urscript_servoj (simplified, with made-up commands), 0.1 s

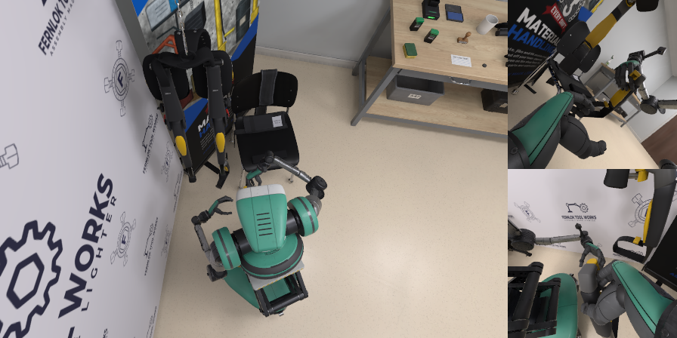R joints 60 43 -36 115 98 -92 9, 411 -74 683, -69 12 -71, 40 89 -24, 22, tips 15 20 124, 22 56 126, 3 57 125, -13 54 122, -28 53 110. L joints 9 12 3 97 106 -82 -19, 397 77 554, -44 -90 -5, -89 44 -13, 62, tips 15 -9 124, 21 -85 125, 4 -85 125, -13 -86 122, -27 -88 109. Torso joints 33. Base. Camera -19 242 2409, 30 -20 -93, -39 -92 7
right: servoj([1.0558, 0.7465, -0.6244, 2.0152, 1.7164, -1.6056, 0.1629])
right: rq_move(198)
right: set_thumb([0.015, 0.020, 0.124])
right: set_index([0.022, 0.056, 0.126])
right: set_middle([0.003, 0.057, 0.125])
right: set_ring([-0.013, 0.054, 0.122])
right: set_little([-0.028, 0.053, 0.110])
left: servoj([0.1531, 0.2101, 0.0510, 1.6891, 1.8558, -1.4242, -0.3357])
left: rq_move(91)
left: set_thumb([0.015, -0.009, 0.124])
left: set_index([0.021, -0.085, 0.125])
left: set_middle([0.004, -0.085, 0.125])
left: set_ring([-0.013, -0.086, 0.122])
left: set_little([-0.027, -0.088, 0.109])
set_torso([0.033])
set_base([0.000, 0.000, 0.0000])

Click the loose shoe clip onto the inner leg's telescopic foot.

right: servoj([0.8978, 0.6637, -0.6564, 1.9656, 1.7635, -1.5097, -0.0347])
right: rq_move(237)
right: set_thumb([0.017, 0.062, 0.108])
right: set_index([0.019, 0.035, 0.116])
right: set_middle([0.004, 0.046, 0.119])
right: set_ring([-0.012, 0.047, 0.119])
left: set_index([0.021, -0.086, 0.125])
set_base([0.000, 0.000, -0.0001])
